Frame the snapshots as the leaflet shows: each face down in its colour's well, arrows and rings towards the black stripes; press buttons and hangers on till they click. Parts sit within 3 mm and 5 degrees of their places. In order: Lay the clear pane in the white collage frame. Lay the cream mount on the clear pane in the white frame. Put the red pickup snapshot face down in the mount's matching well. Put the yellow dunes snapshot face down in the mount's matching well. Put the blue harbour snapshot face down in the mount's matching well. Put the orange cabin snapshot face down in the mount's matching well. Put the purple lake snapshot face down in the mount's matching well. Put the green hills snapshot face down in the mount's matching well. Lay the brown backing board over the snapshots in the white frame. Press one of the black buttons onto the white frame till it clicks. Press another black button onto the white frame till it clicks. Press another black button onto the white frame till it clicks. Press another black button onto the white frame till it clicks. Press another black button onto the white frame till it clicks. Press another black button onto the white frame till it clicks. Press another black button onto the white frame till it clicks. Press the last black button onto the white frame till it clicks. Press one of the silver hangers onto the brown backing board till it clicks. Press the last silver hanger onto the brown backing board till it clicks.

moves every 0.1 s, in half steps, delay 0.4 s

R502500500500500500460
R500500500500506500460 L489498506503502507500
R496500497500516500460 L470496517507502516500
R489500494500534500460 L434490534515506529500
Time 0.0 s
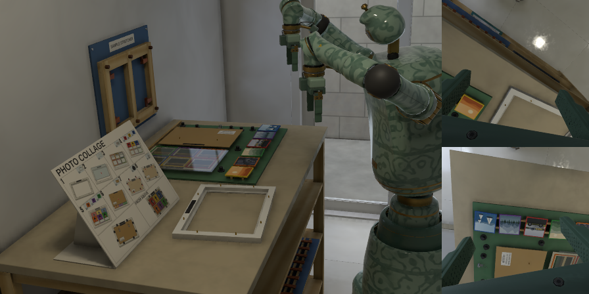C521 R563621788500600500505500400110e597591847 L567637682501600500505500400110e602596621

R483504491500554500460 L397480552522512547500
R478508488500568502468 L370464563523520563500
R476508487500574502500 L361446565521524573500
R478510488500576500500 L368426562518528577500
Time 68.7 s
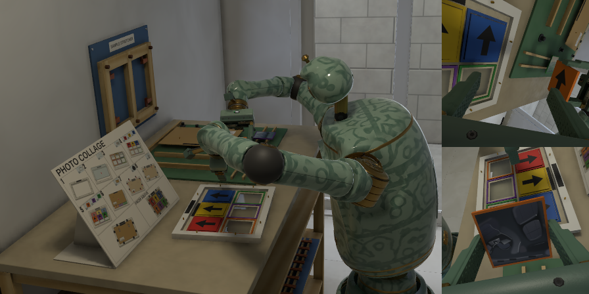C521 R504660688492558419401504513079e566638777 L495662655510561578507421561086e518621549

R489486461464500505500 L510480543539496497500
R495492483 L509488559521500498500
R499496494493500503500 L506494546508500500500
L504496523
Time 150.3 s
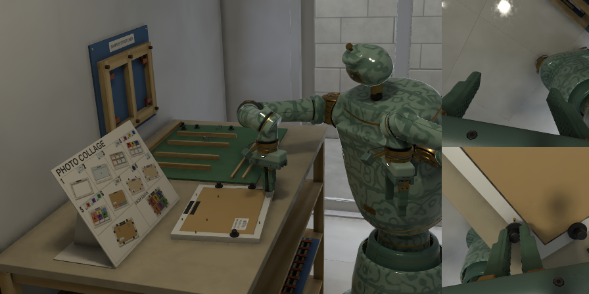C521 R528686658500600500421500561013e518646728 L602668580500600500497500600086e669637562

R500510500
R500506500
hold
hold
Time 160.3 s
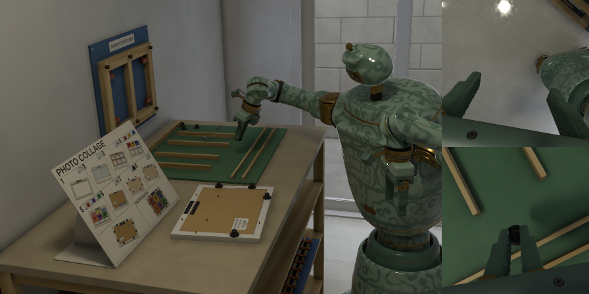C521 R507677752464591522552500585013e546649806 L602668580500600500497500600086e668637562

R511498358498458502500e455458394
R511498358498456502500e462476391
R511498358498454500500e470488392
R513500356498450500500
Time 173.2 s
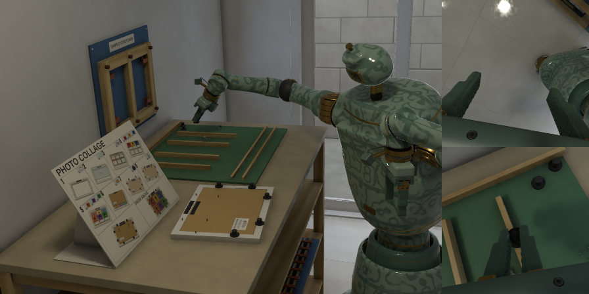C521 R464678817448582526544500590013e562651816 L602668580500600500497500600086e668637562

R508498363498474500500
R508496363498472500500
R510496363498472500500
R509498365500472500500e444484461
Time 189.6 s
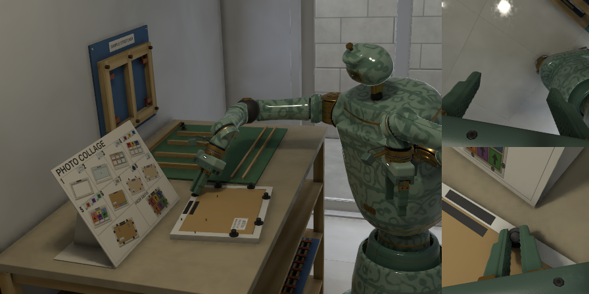C521 R469690666450581469448500585013e516650753 L602668580500600500497500600086e669637562

R507506497503492496500
R507506497
R505508497500500498500
R502508498500506498500
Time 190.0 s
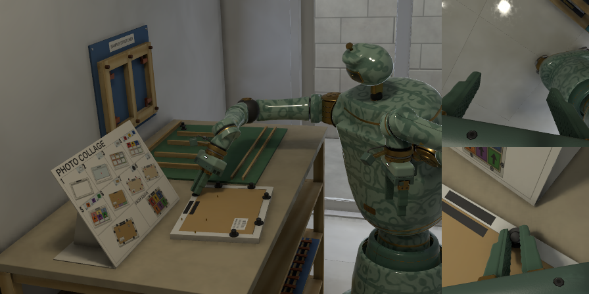C521 R469690666449581470449500586013e516650753 L602668580500600500497500600086e668637562

R500506498500506498500
R501506496500500498500
R501508496500494500500
R500508498500492500500
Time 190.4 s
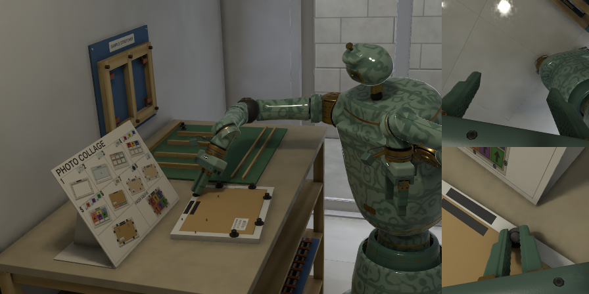C521 R470690666451582470447499585013e516650753 L602668580500600500497500600086e669637562

R500506500500498498500
R498506502500506498500
R498508502
hold
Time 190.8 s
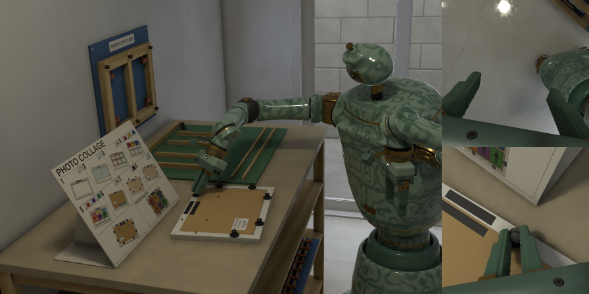C521 R470690666450582470448499585013e516650752 L602668580500600500497500600086e669637562

R499506504500496498500
R499508504500494498500
hold
R499508504502504500500
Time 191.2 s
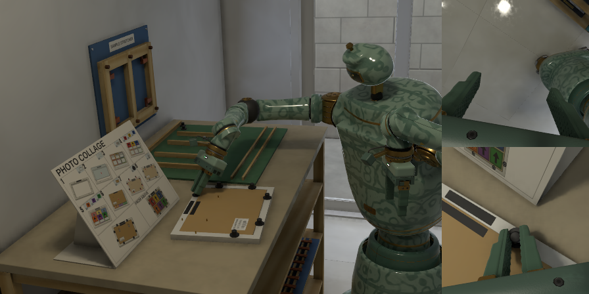C521 R470690666450582471449500586013e516650752 L602668580500600500497500600086e669637562

R499506506502508498500
R501506504
R501508504500498498500
R502508502500492500500
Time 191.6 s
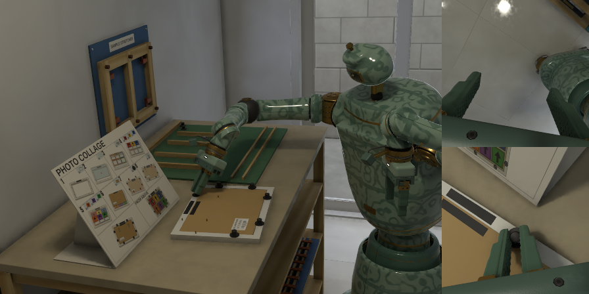C521 R470690666451581469446500584013e516651753 L602668580500600500497500600086e669637562

hold
R500506502502502498500
R500508502503508496500
R500506500
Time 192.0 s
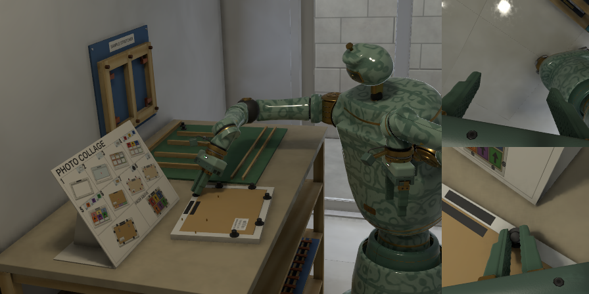C521 R470690666450581470448500586013e516650753 L602668580500600500497500600086e669637562

R498506500500500498500
R498508500500494500500
R498508500500494500500
R498506502500500500500
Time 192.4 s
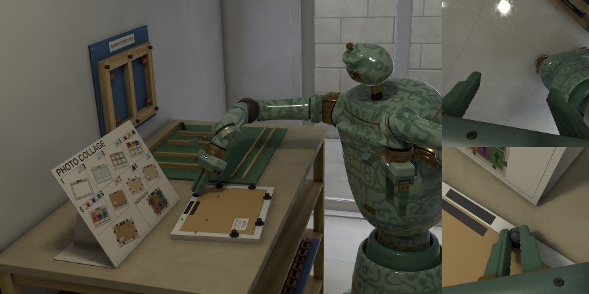C521 R470690666451582470448500586013e516650752 L602668580500600500497500600086e669637562

R495506503500506498500
R495506503502508498500
R497508504502502500500
R499508504500494500500
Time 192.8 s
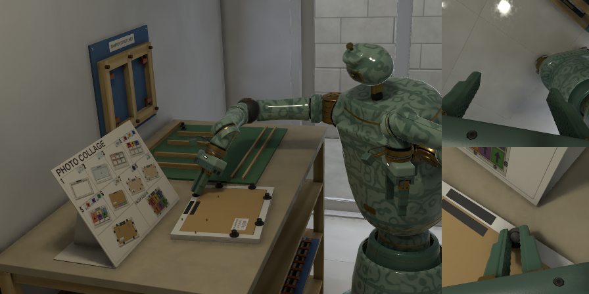C521 R470690666451581469446500584013e516651753 L602668580500600500497500600086e669637562

R499506504
R501506506
R503508507502506498500
R503508505502508498500
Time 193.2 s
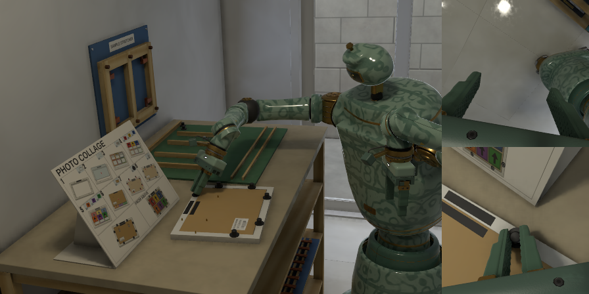C521 R469690666450582471449500586013e516650752 L602668580500600500497500600086e669637562

R504506503502504498500
R504506503500496498500
R506508501500492498500
R506508499
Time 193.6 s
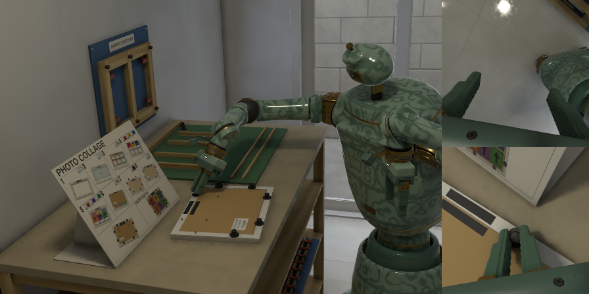C521 R470690666451581469448500585013e516651753 L602668579500600500497500600086e669637562

R504506499502504498500
R503506496500508498500
hold
R503506494500500498500
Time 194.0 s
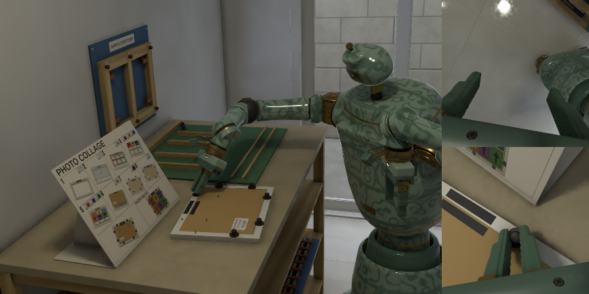C521 R470690666451581469447500585013e516651753 L602668580500600500497500600086e669637562

R503506494500498498500
hold
hold
hold
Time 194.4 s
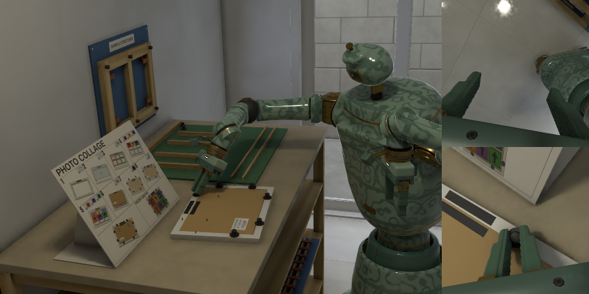C521 R470690666450581471450500586013e516650752 L602668580500600500497500600086e668637562

R502516500500498498500
R502524500
R502532500
R502540498503498496500
hold
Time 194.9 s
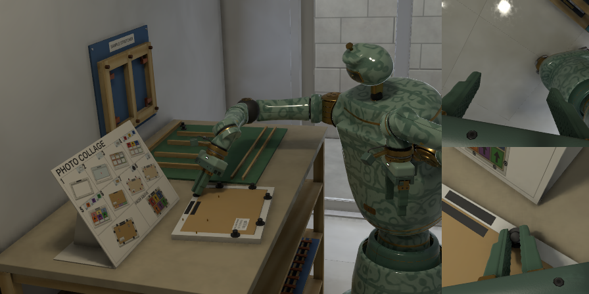C521 R470690666450581470449500586013e516650752 L602668580500600500497500600086e669637562

R502540498
hold
hold
R502528498
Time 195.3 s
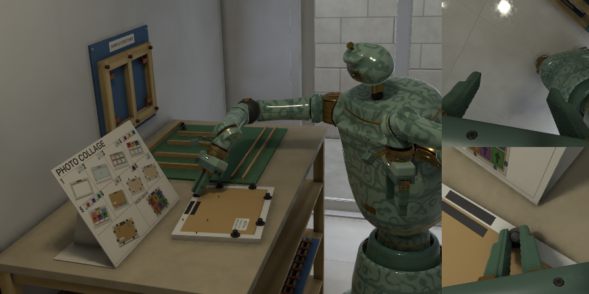C521 R470690666449580469448500586013e516651753 L603668580500600500497500600086e669637563

R502518498
R502510498
R502502498
hold
R502500498
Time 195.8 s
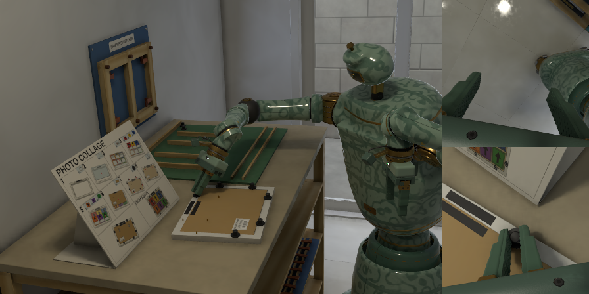C521 R470690666449580469448500585013e516651753 L603668580500600500497500600086e669637562

hold
hold
R502498498
hold
hold
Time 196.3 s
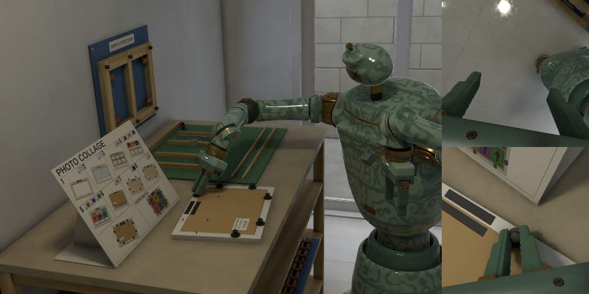C521 R470690666451582470448500585013e516651752 L602668580500600500497500600086e669637562

hold
R500494500
R500492500
R502496500
R502502500
hold
R502500500
hold
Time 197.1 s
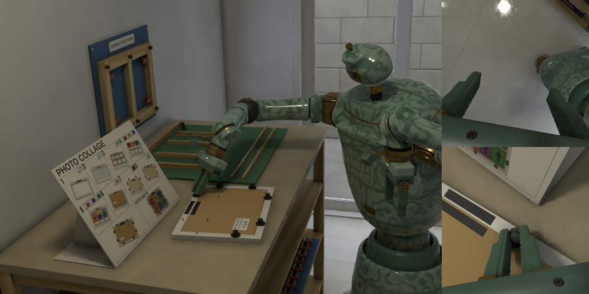C521 R470690665451582470448500585013e516650752 L602668580500600500497500600086e669637562

hold
R502508502
R502514502
R502522502
R502530502
R502536502
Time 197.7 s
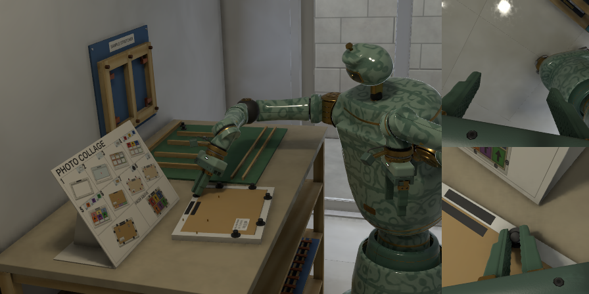C521 R470690665451582470448500585013e516650752 L602668580500600500497500600086e669637562

R502542502
R502544502
hold
hold
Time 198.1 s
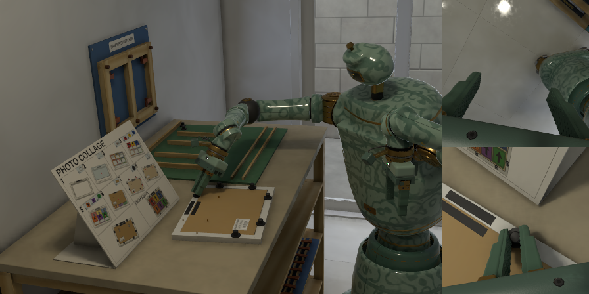C521 R470690665449580469448500585013e516651752 L603668580500600500497500600086e669637562

R502548502
R502552502
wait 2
R502536502
R502522502
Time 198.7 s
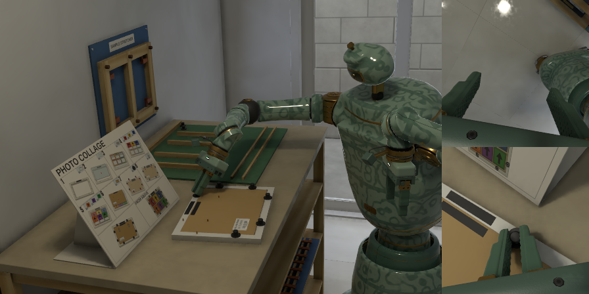C521 R470690665448579468448500585013e516652753 L603668580500600500497500600086e669637562

R502512502
R502504500
hold
R502502500
hold
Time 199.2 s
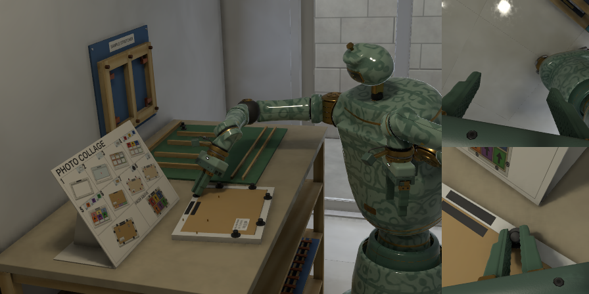C521 R470690665449580469448500585013e516652753 L602668580500600500497500600086e669637562

hold
hold
R502500500
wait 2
R502496500
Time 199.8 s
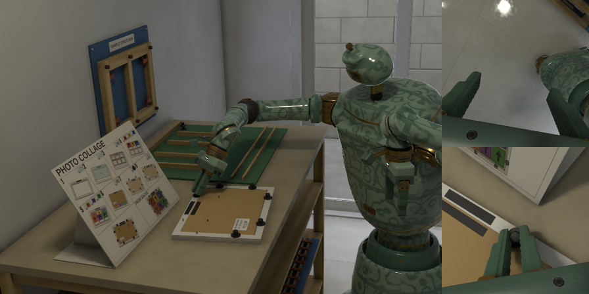C521 R470690665451582470448500585013e516651752 L602668580500600500497500600086e669637562

R502492502
hold
hold
R500496500
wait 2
R502498500
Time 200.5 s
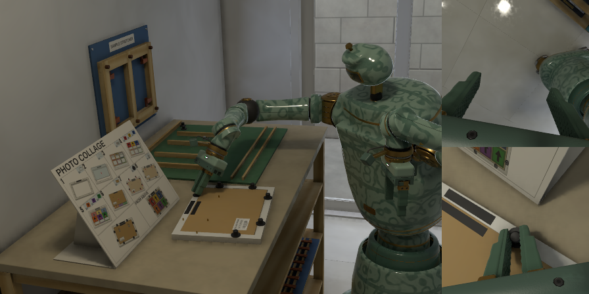C521 R470690665451582470448500585013e516650752 L602668580500600500497500600086e669637562

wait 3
R502496500500500500510
R502496500500500500508
hold
R502502502
hold
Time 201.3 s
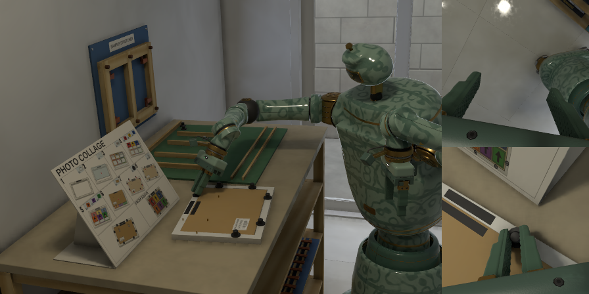C521 R470690665451582470448500585013e516650752 L602668580500600500497500600086e669637562

hold
R500498500
R500484500
R502466502
